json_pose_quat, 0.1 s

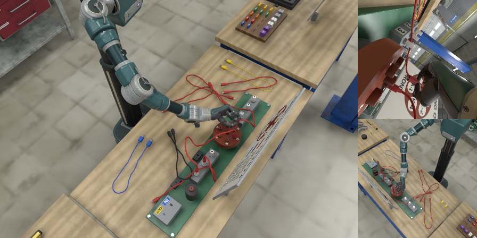R 700 -100 954, 98 -15 -9, 15 99 2, 0, tips 16 36 106, 19 54 108, 7 45 62, -10 44 55, -22 42 51. Base. Camera 871 -848 2181, -29 44 -85, 87 49 -5
{"arm": {"position": [0.700, -0.100, 0.954], "rotation": [0.672, 0.061, 0.737, -0.044], "gripper": 0.000, "thumb": [0.016, 0.036, 0.106], "index": [0.019, 0.054, 0.108], "middle": [0.007, 0.045, 0.062], "ring": [-0.010, 0.044, 0.055], "little": [-0.022, 0.042, 0.051]}, "base": [0.000, 0.000, 0.000]}

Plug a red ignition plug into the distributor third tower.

{"arm": {"position": [0.704, -0.097, 0.945], "rotation": [0.693, 0.080, 0.715, -0.030], "thumb": [0.019, 0.046, 0.101], "index": [0.020, 0.045, 0.104], "middle": [0.007, 0.046, 0.062], "little": [-0.021, 0.041, 0.051]}}
